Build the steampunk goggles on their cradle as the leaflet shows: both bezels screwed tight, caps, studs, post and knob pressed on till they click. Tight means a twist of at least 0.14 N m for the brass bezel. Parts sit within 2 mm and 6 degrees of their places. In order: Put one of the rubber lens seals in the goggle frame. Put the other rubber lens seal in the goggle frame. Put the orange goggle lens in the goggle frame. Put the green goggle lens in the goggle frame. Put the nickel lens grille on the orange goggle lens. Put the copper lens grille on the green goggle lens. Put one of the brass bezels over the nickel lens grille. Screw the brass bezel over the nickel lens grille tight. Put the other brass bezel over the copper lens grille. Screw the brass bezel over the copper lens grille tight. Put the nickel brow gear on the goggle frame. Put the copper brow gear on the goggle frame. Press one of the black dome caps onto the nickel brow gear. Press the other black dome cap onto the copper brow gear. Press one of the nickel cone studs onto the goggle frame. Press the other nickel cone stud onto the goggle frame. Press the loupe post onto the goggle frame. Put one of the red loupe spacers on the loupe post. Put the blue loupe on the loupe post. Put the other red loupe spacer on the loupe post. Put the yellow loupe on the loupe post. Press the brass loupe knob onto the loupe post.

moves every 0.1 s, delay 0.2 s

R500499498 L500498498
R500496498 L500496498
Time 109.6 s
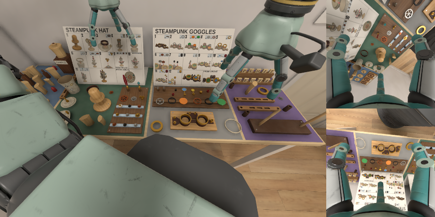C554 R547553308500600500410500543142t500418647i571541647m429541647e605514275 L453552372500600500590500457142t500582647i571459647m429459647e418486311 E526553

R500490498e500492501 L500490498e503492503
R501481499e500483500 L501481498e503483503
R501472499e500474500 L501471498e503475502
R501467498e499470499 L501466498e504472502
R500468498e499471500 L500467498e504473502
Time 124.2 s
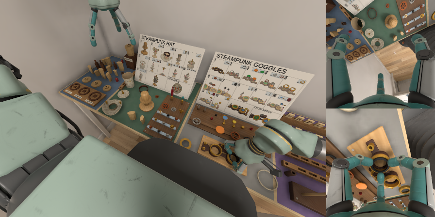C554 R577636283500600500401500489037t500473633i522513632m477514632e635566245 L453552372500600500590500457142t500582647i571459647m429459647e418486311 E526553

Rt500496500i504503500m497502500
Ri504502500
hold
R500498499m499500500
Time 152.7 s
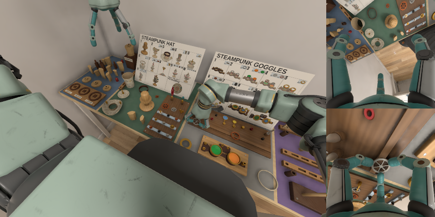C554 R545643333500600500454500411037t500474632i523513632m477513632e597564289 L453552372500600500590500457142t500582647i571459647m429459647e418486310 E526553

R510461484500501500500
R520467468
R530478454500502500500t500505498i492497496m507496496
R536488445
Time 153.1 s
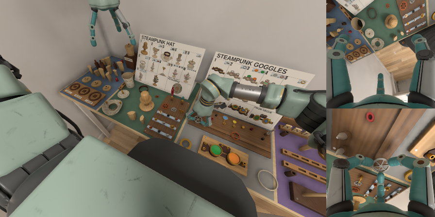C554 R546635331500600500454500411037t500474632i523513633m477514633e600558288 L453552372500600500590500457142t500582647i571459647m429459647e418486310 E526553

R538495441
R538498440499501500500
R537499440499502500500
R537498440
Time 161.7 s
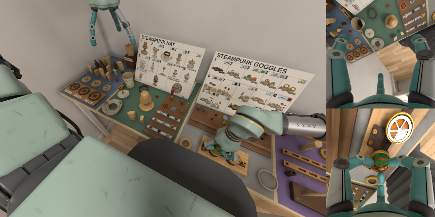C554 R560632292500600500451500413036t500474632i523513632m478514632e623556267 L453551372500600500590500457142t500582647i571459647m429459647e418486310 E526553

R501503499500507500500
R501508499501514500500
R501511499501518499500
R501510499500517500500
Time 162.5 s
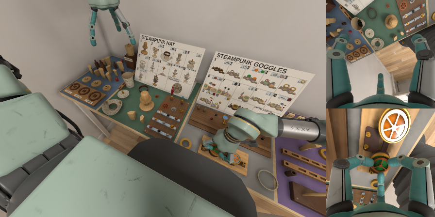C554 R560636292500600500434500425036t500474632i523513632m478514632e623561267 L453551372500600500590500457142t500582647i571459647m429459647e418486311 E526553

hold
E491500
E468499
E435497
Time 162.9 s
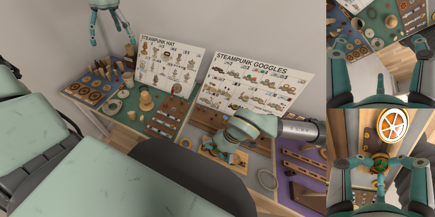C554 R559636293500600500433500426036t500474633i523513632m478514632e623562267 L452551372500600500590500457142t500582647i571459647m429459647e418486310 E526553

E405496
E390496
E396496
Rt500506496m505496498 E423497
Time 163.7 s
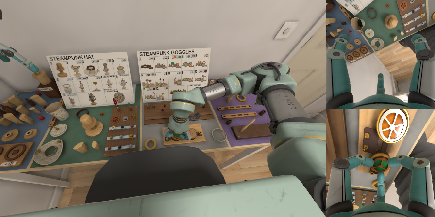C552 R516636314500600500485500401036t500474632i523513632m478514632e583562328 L383552322500600500599500514142t500582647i571459647m429459647e388486251 E493552

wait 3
Rt500503498i496498498m503498499
Rt500501500i499500500m501500500
Rt500498500i501501500m499501500
Rt500497500i503502500m497502500
Rt500495500i504502500m496502500
Rt500496500i504502500m496502500
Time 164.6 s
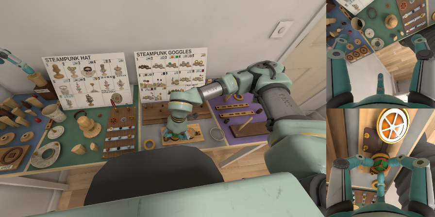C552 R515637315500600500487500401036t500474632i523513632m478514633e582562329 L381552320500600500599500515142t500582647i571459647m429459647e388486249 E492552

Rm496502500
Rm498501500
R501496500
R501490499i500501500
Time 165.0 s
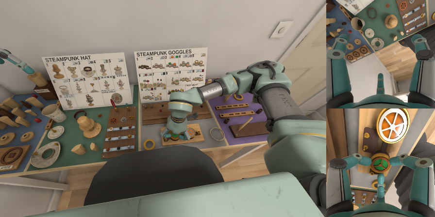C552 R515637315500600500487500401046t500469632i527515632m474516632e582562329 L381552320500600500599500515142t500582647i571459647m429459647e388486249 E492552

R501482499
R501474499
R501472499
R500474499
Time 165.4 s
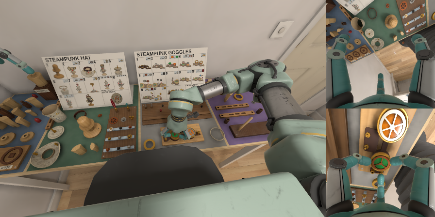C552 R515634315500600500487500401047t500469632i527516632m473516632e582561329 L381552320500600500599500515142t500582647i571459647m429459647e388486249 E492552

R501481499
R501488499
hold
hold
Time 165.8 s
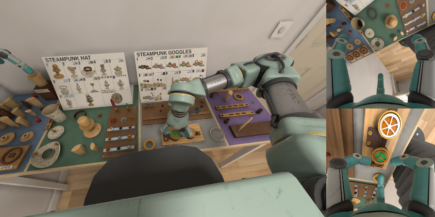C552 R515626315500600500487500401047t500469632i527516632m473516632e582555330 L381552320500600500599500515142t500582647i571459647m429459647e388486250 E492552

hold
Rt500499501
Rt500494506i506503506m495503506
Rt500484512i519511514m481510514
Rt500465514i530517515m471516515
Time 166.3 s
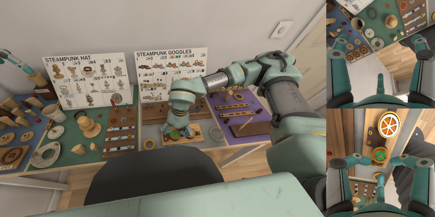C552 R515625315500600500487500401048t500468633i527516632m473516633e582555330 L381552320500600500599500515142t500582647i571459647m429459647e388486249 E492552

Rt500460509i534519509m466519509
Rt500468502i523513502m477513502
Rt500482498i516509498m484509498
hold
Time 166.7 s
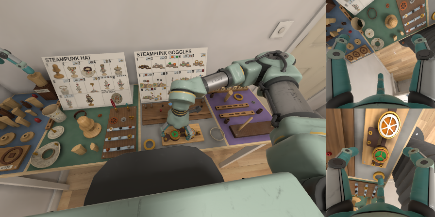C552 R515625315500600500487500401124t500430648i561535649m440535649e582555330 L381552320500600500599500515142t500582647i571459647m429459647e388486249 E492552

hold
Rt500499500
hold
Rt500506500i496498500m504498500
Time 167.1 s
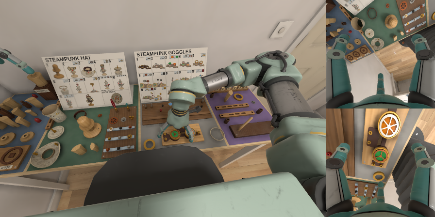C552 R515625315500600500487500401142t500418646i571541647m429541647e582555330 L381552320500600500599500515142t500582647i571459647m429459647e388486249 E492552

R499498499t500513500i489494500m511494500
R497497498t500512500
R494497497t500510500i490495500m510494500
R490498495t500506500i490494500m510494500
R486500494t500505500i490494500m510494500
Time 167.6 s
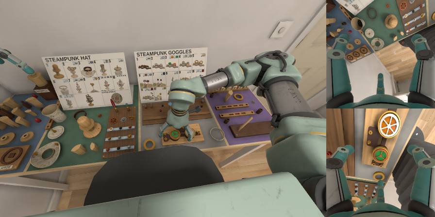C552 R514625315500600500487500401126t500429647i562536647m438536647e582555330 L381552320500600500599500515142t500582647i571459647m429459647e388486249 E492552

R483501493t500504500i490494500m510494500
R479503492500499500500t500506500i490494500m510494500
R476503491500498500500t500507500i490494500m510494500
R473504489500496500500t500508500i490494500m510494500
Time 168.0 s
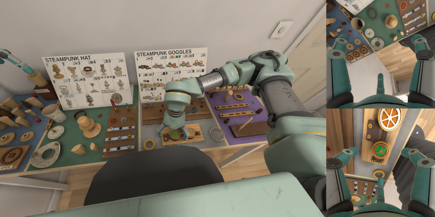C552 R510625313500600500487500401104t500436647i551529647m449529647e577555331 L381552320500600500599500515142t500582647i571459647m429459647e388486249 E492552

R472504489501496500500t500509500i496498500m504498500
R471504488501496500500t500509500i496498500m504498500e465503505
R470504488500497501500t500509500i497498500m503499500e464503503
R470504488500497501500t500501500i499500500m501500500e465503502
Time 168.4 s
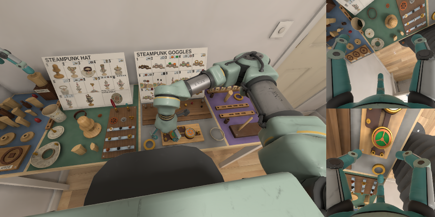C552 R502626310500600500490500401082t500446647i540523647m460523647e567557333 L381552320500600500599500515142t500582647i571459647m429459647e388486249 E492552

R471506489500497501500t500506499i489494498m511494498e465507500
R473508489500496500500t500503500i499499500m501499500
R476511490500496500500t500507499i493496499m507496499
R481514492t500502500i504502500m496502500
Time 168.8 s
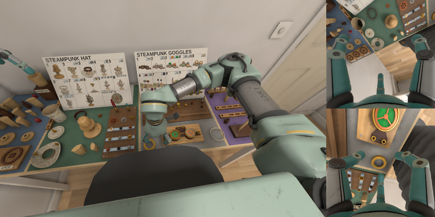C552 R491629306500600500494500400068t500454646i535520646m466520646e553559334 L382552320500600500599500515142t500582647i571459647m429459647e388486249 E492552

R487516494500498500500i503502500m497502500
R492516496
R496515497500499501500
R499512499
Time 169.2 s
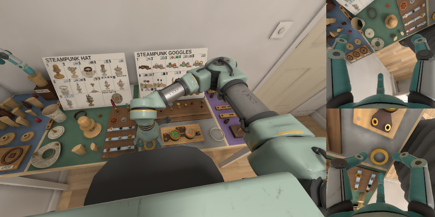C552 R485633304501600500497500400067t500457646i535520646m465520646e547562333 L382552320500600500599500515142t500582647i571459647m429459647e388486250 E492552

R500509499
hold
hold
hold
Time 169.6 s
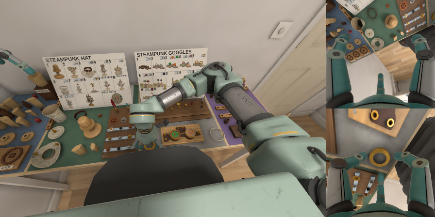C552 R484638303500600500498500400069t500457646i537522646m463522646e546566333 L382552320500600500599500515142t500582647i571459647m429459647e388486249 E492552

hold
R500506500
R499512501
R499517501
R500517500
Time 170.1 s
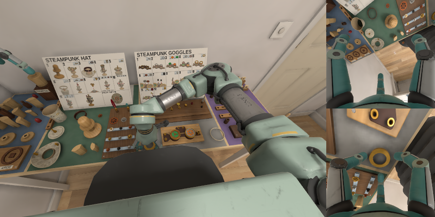C552 R483639303500600500498500400069t500457646i537522646m463522646e546567333 L382552320500600500599500515142t500582647i571459647m429459647e388486250 E492552

R501512499
hold
hold
hold
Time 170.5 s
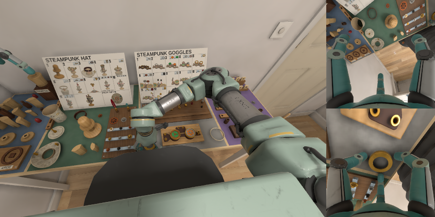C552 R483644304500600500498500400070t500457646i537522646m463522646e546570332 L382552320500600500599500515142t500582647i571459647m429459647e388486249 E492552

Ri500500501m499500501
hold
Rt500505501i496498501m504498501
Rt500505500
Rt500505500i496498500m504497500
Rt500505500i495498500m505497500
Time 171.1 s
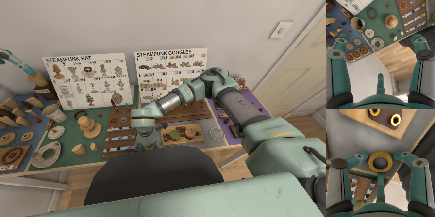C552 R483644304500600500498500400067t500459647i537521647m464521647e545570332 L382552320500600500599500515142t500582647i571459647m429459647e388486250 E492552

Rt500505500i495498500m505497500
Rt500505500
Rt500505500i495498500m505497500
Rt500505500i495498500m505497500
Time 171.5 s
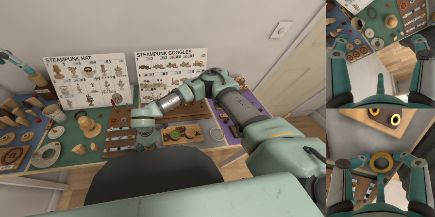C552 R483644304500600500498500400060t500465647i535520647m467519647e546570332 L382552320500600500599500515142t500582647i571459647m429459647e388486250 E492552

Rt500505500m505497500
Rt500503499i496497499m505497499
Rt500510496i486492496m515492495
Rt500517493i476486491m524486490
Rt500519492i474485490m526485489
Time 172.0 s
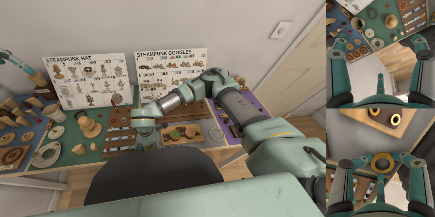C552 R483644304500600500498500400055t500469647i534520647m468518647e546570332 L382552320500600500599500515142t500582647i571459647m429459647e388486250 E492552

hold
R501497500
R501490500
R501479500501495500500
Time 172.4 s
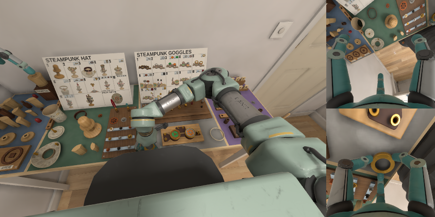C552 R483644304500600500498500400052t500471646i533519646m469518646e546570332 L382552320500600500599500515142t500582647i571459647m429459647e388486250 E492552

R501466499501486500500
R504459500501471500500
R509458501500453500500
R517465503500440500500
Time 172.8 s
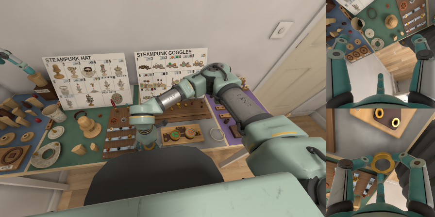C552 R483638304500600500506500400051t500471646i532519646m469517646e545566332 L382552320500600500599500515142t500582647i571459647m429459647e388486249 E492552

R527474506500433500500
R535485508500430500500
R540492509500429500500
R541496509500429499500
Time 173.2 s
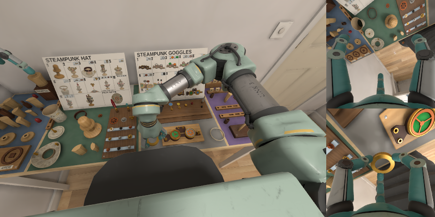C552 R489627305500600501566501424051t500471646i532519646m469517646e549551334 L382552320500600500599500515142t500582647i571459647m429459647e388486250 E492552

R541498509500429499500i475487490m526487489
R541498509500429499500
R541498509500428500500
R542498509499428500500e532472489
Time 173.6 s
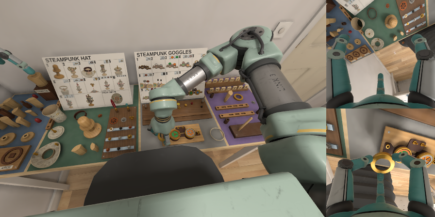C552 R501626309500600500600500494051t500471646i532519646m469517646e560541333 L382552320500600500599500515142t500582647i571459647m429459647e388486249 E492552

R542499509500429500500e532472488
R542499509500429500500e530473487
R541499509500429500500e529475486
R541499509500428500500e527476485
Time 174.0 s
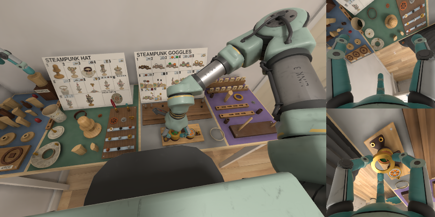C552 R514626312500600500573500568051t500471646i532519646m470517646e571531330 L381552320500600500599500515142t500582647i571459647m429459647e388486249 E492552

R541500509500428500500e525477484
R537503508500438500500e524485487
R530507506500456500500e523500492
R521509504500474499500e519510497
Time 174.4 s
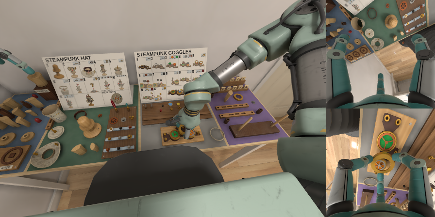C552 R527626316500600500502500600051t500471646i532519646m470517646e580523326 L381552320500600500599500515142t500582647i571459647m429459647e388486249 E492552

Re512510499
hold
hold
hold
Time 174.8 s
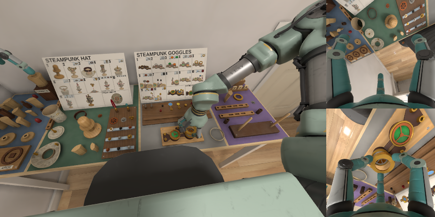C552 R534629317500600499472501596051t500471646i532519646m470517646e587524323 L381552320500600500599500515142t500582647i571459647m429459647e387486250 E492552

R501499498
hold
hold
Ri474487490m527488489
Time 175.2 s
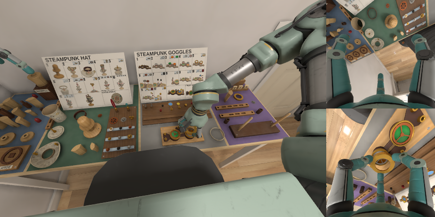C552 R534629317501600500471501596051t500471646i532519646m470517646e587524323 L381552320500600500599500515142t500582647i571459647m429459647e388486250 E492552

hold
R501502498
R503508496500499501500e508516502
R504514495e511524503
R504516495e511527503
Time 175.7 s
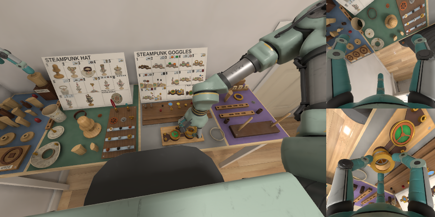C552 R534629317501600500471501596051t500472646i532519646m470518646e587524323 L381552320500600500599500515142t500582647i571459647m429459647e388486250 E492552

R503513497e505520503
Re503512502
R501502499
hold
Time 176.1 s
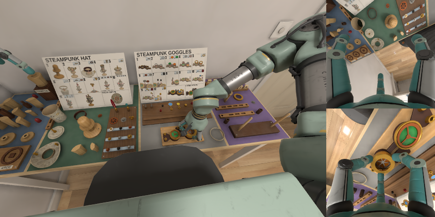C552 R535634316500600499470501596051t500472646i532519646m470518646e590532324 L381552320500600500599500515142t500582647i571459647m429459647e387486250 E492552

hold
hold
R500501499500523500500e508515499
R499501498500545500500
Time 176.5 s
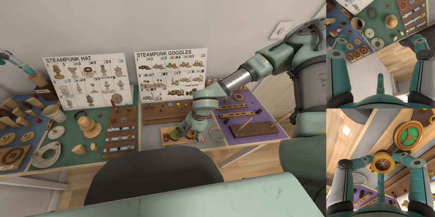C552 R535635316500600500470500596051t500472646i532519646m470518646e591533325 L381552320500600500599500515142t500582647i571459647m429459647e387486250 E492552

R498501498500564500500
R498500499500570500500
R498501500500572500500t500517494i473488490m526486489
R498501500500573500500
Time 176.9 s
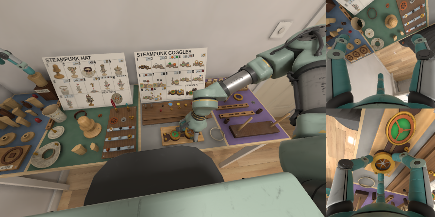C552 R535634316500600500507500600051t500472646i533519646m470518646e594538324 L381552320500600500599500515142t500582647i571459647m429459647e388486250 E492552

R498501501500573500500
R499501501500573500500
R499501501500573500500
R500501502500573500500e508523496
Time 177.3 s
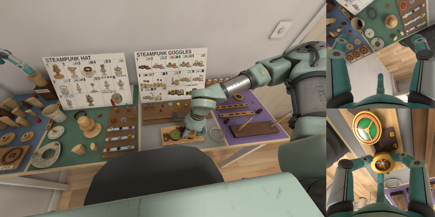C552 R534634316500600500577500564051t500472646i532519646m470518646e597546323 L381552320500600500599500515142t500582647i571459647m429459647e388486250 E492552

R501501502500573500500
R501501502500573500500
R502501501500573500500
R502501501500573500500
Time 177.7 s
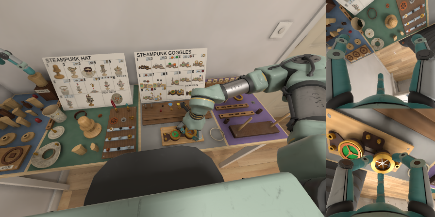C552 R533635317500600500599500489051t500471646i532519646m470518646e600554322 L381552320500600500599500515142t500582647i571459647m429459647e387486250 E492552

R503501501500573500500
R503501501500573500500e506521494
R504501500500573500500
R504501499500573500500
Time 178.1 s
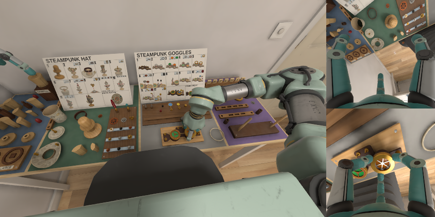C552 R533635318500600500560500420051t500471646i532519646m470518646e602562320 L381553320500600500599500515142t500582647i571459647m429459647e387486250 E492552

R504501499500573500500
R504501498500573500500
R504501497500573500500
R503501497500573500500
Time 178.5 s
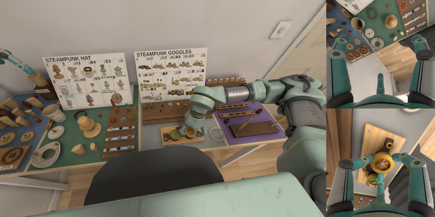C552 R534635319500600500483500401051t500471646i532519646m470518646e604568318 L381552320500600500599500515142t500582647i571459647m429459647e388486250 E492552

R503501496500573500500
R503501496500573500500m527488489
R502501496500573500500
R501501496500569500500e498520493
